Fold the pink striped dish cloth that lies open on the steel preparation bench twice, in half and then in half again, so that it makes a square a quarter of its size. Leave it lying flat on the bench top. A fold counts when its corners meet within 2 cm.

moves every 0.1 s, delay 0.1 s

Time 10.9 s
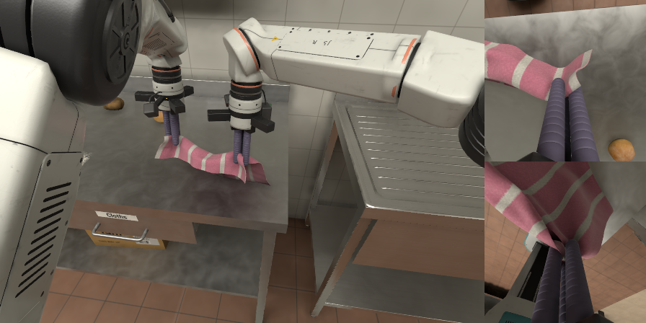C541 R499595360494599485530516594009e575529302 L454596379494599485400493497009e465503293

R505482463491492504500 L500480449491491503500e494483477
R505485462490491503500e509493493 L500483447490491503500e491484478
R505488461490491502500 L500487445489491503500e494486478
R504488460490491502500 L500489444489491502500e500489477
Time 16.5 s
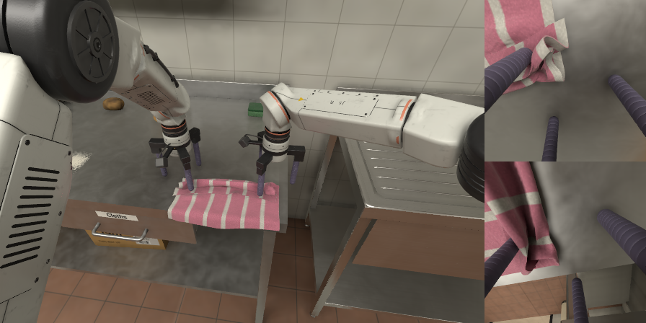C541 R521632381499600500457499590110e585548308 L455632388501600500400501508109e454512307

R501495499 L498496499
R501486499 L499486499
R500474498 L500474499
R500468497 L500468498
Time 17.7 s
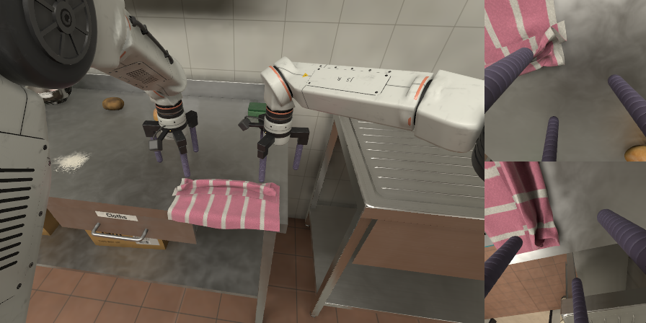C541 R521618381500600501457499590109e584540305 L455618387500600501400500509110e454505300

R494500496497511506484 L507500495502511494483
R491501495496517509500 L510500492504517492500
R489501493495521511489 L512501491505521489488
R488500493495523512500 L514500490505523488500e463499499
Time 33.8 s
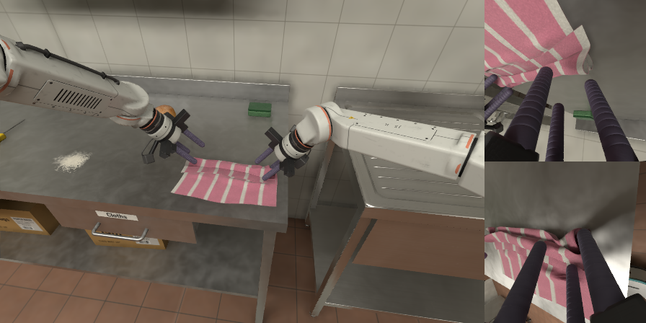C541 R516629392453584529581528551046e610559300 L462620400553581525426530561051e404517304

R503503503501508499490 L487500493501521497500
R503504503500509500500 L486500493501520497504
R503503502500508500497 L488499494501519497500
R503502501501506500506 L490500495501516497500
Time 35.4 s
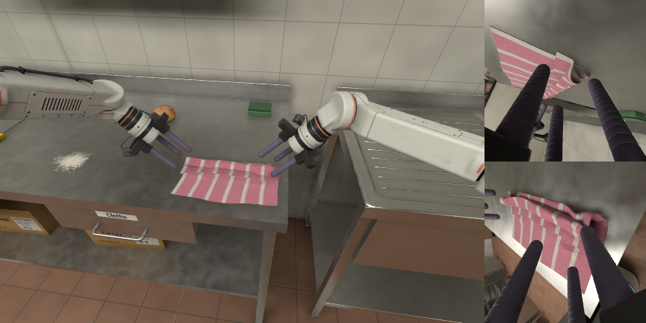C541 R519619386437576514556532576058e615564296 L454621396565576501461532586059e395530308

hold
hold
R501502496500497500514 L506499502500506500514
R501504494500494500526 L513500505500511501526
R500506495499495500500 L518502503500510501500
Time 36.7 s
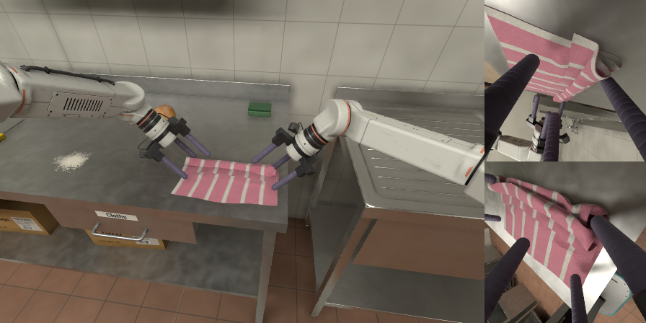C541 R517625383436577507550535579091e613568298 L465623390564577492474531591091e399529310

R495502499 L499503490
R493502500501500500500 L500506495
R492502500502500500500 L500508500499501500500
R495503499 L500508501498501500500
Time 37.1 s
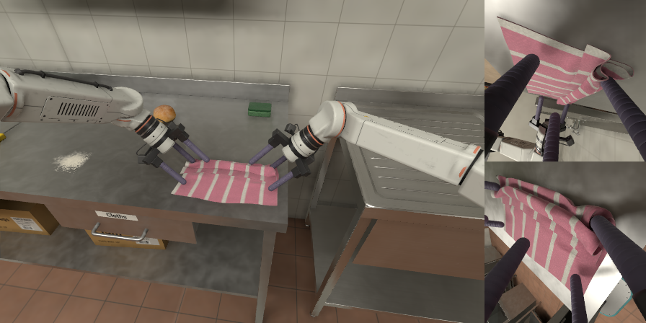C541 R514626384436577507550534580091e612568299 L465626388564577491475532591091e398530310

R499505499 L501507500498500500500
hold
R501503498500500500503
hold
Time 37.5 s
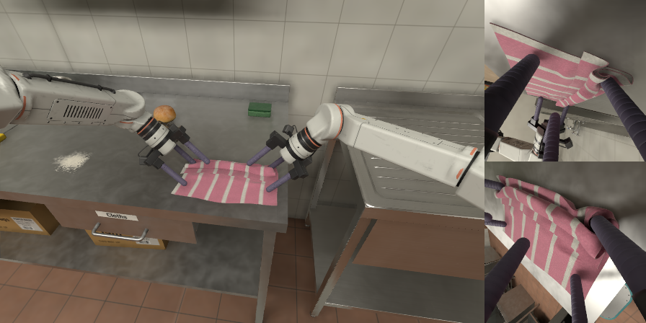C541 R514627384436577509550532580091e612569299 L465627389564577490475533591091e398531311

R501502499 L500502499
hold
hold
hold
L500500498504500500503
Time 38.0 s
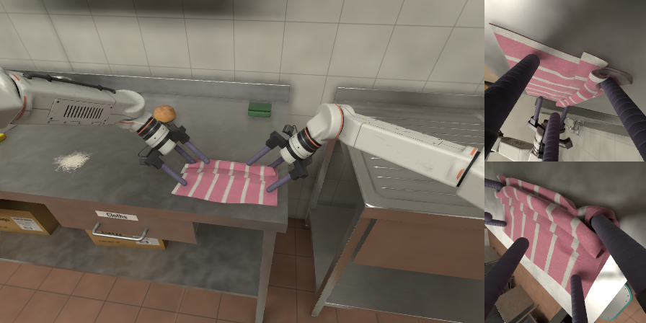C541 R514627384436577509550532581093e612569299 L465627389564577490475532591091e399532312

L501498498508500499507
L501497499506500499500
L501499500503500500504
hold
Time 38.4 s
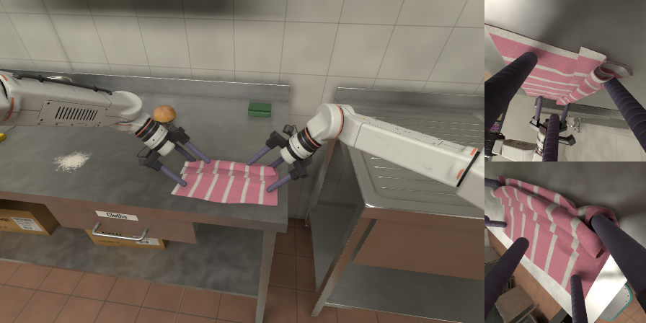C541 R514627384436577509550532581093e612569299 L465626389564576497475525593101e396530309

L501500500
L501500501500500500500
L501501500499500500497
L501502499497500500500
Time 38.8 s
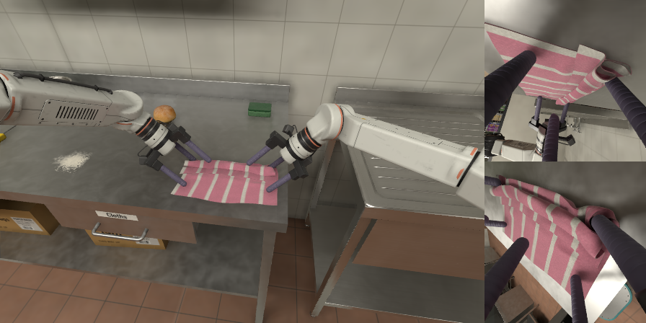C541 R514627384436577509550532581093e612569299 L465626389564577496475526593102e397530309

L501503499495500501496
L500502500495500501500
L501502500496500500500
L500501499498500500500
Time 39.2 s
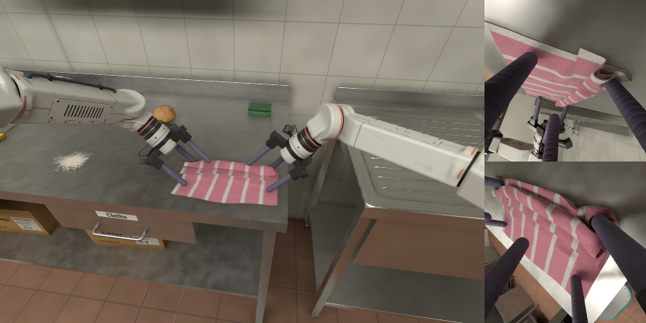C541 R514627384436577509550532581094e612569299 L465627389564577490475533591097e399532312

hold
hold
R499503491 L499502490499500500503
R498503482 L498502482499500500503
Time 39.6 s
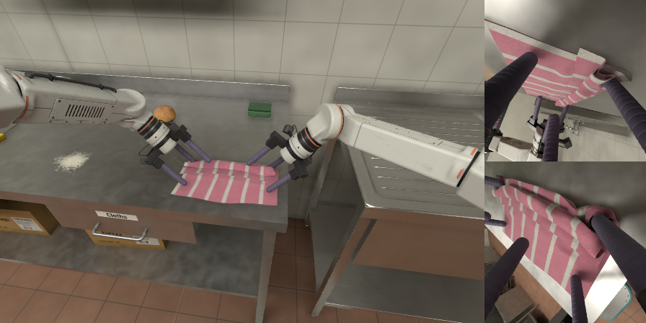C541 R513627383436576509550532581094e613568299 L465627388564576490475533591098e398531311

R498502475 L497502476
R497503474 L497502473498500501497
R497503474 L497502473
R497502474497500500497e508497493 L497501474
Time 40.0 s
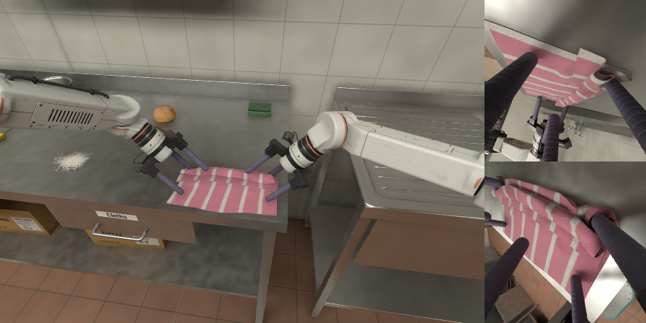C541 R512627373436577509550532581094e618568295 L464627378563577491474532591097e393527305

R497500475492500501500e503496497 L496500476493500501500
R497499477488500502500e499500501 L496498478489500501500
R497499479490500502500 L498498479490500501500
R497500479493500501500 L498499478493500501503
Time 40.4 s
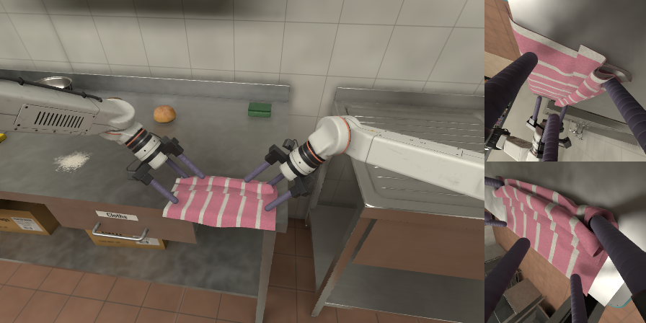C541 R511626364435576501550541576090e620566293 L462626369563576483474541587097e392524302

R498501479495499500500 L498501478
R498502480 L497501480497501500500
R498502481 L497502481
R498502482498500500503 L498502481
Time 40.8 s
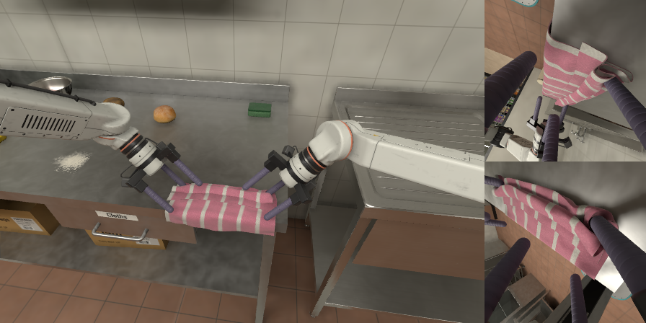C541 R510626356435576499549543575090e623565290 L461625362562576481474543586100e389522298

R498502482 L498502481
R498502482 L498502481e500495495
R498503482 L498502482e500495495
R498503484 L499502484e498498496
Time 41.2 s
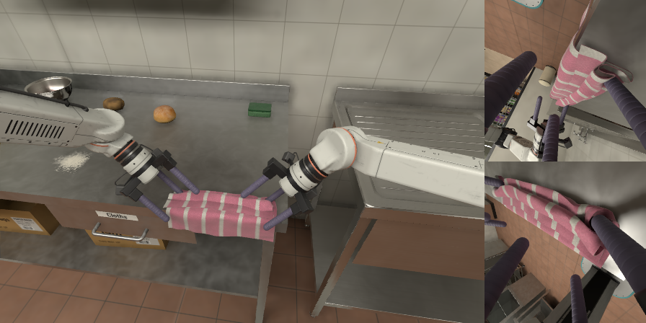C541 R509626350435576499549543575093e625565288 L460625355562576481474543586100e387520294

R499503490 L499502489e499501499
R499503495 Le501502503
hold
hold
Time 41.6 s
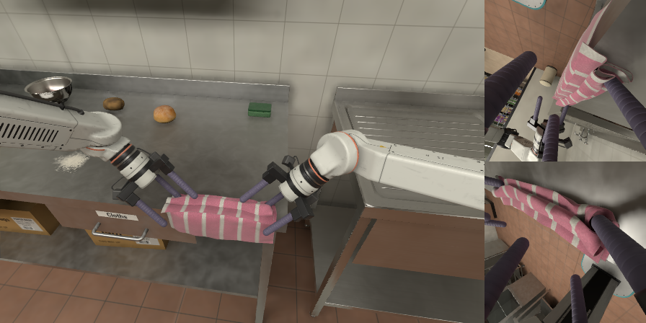C541 R509626348435576499549543575093e626565287 L460625352562576481474543586099e386519292

hold
hold
hold
hold
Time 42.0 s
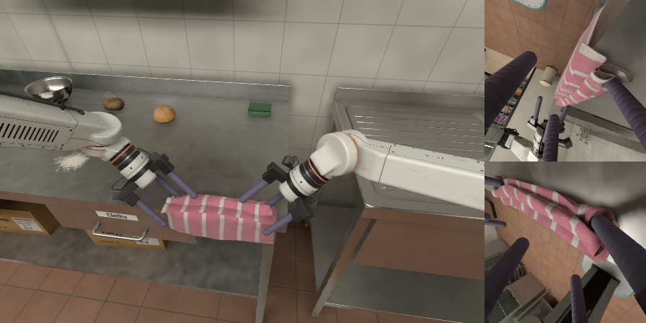C541 R509626348435576499549543575093e626565287 L460625352562576481474543586099e386519292

hold
hold
R500503500 L501503501
R500503503 L501503503
R501503505 L501502505
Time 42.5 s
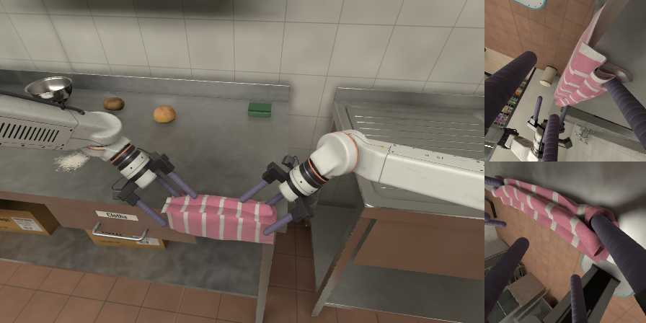C541 R509626348435576499549544575093e626565288 L460625353562576481474543586099e387520293

R501503505 L501502505
R501503503
R500503501 L501502500
hold
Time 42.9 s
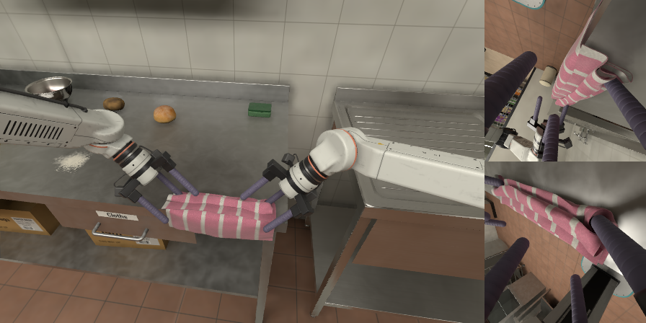C541 R509626350435576498549544575093e625565288 L460625355562576480474544586099e387520294

hold
hold
hold
hold
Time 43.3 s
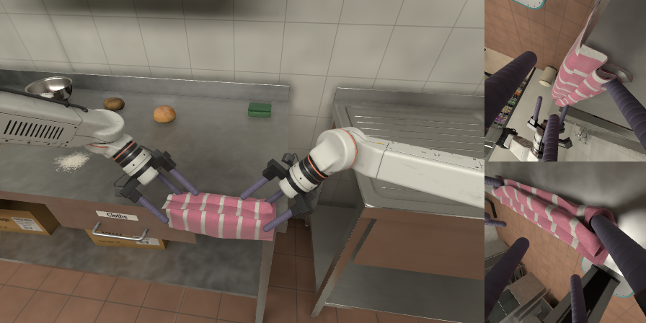C541 R509626350435576498549544575093e625565289 L460625355562576480474544586099e387520294

hold
hold
hold
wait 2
R499503493 L500503493
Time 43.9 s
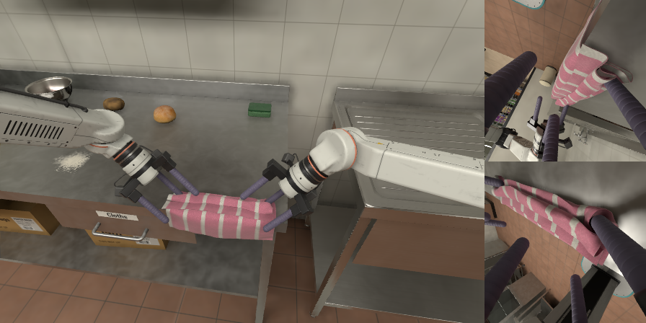C541 R509626350435576498549544575093e625565289 L460625355562576480474544586099e387520294

R498503486 L499503487
R497503482 L499502482
R497503481 L499502482
R497503483 L499502484
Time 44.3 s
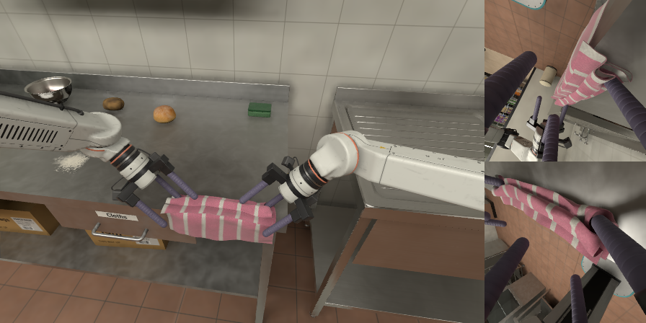C541 R508626345435576499549543575093e627564286 L460625350562576481474543586100e385519290

R497503486 L500502487
R497503488 L500503490
R498503490 L500502491
R499503493 L500502493
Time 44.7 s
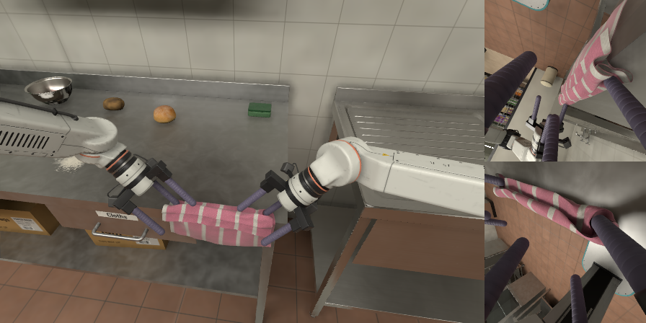C541 R507626340435576499549543575093e628564285 L460625346562576481474543586100e384518288

hold
hold
hold
hold
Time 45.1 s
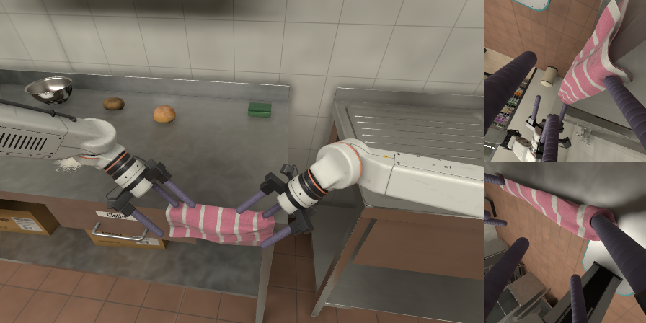C541 R507626339435576499549543575093e628564285 L460625345562576481474543586100e384518288

hold
hold
hold
hold
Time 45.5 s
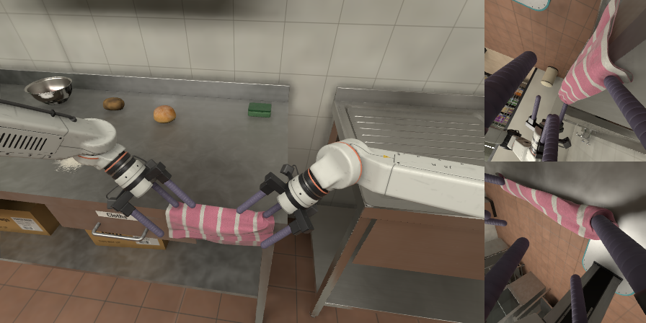C541 R507626339435576499549543575093e628564285 L460625345562576481474543586100e384518288

hold
hold
hold
hold
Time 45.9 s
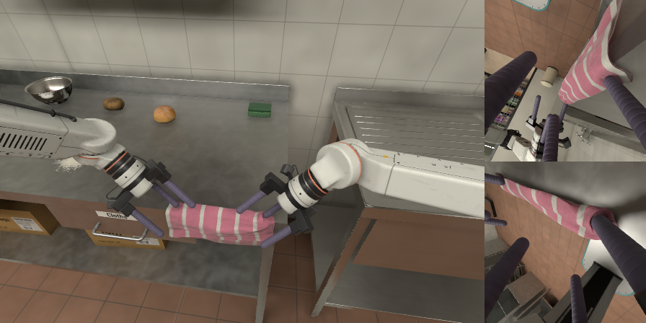C541 R507626339435576499549543575093e628564285 L460625345562576481474543586100e384518288

R501503503497500501500 L501502502
R502503508 L501502508498500501500
R503503513 L501502513
R504503516498500500500 L502502515497500500500
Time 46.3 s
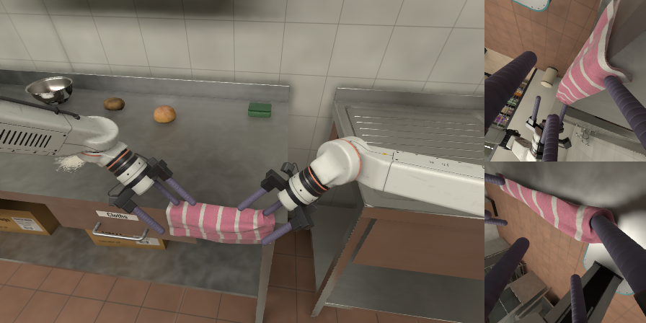C541 R507626343434575498549545575093e627565286 L460625349562576480474544586099e386518291

R504503518497500500500 L502502517
R503502520 L503502519498500500500
R503502521497500500500 L503502520498499500500
R503502521 L503502520498499500500
